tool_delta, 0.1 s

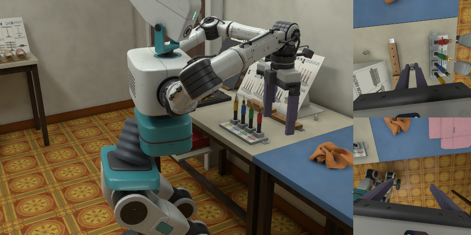R 288 475 1092, 0 100 0, 25 0 -97, 128. L 380 595 1593, 0 100 0, -85 0 -52, 18. Base. Camera 718, -1 39 92, 100 2 0

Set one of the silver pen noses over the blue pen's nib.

R500500500 L491525465500500483482 B500500500
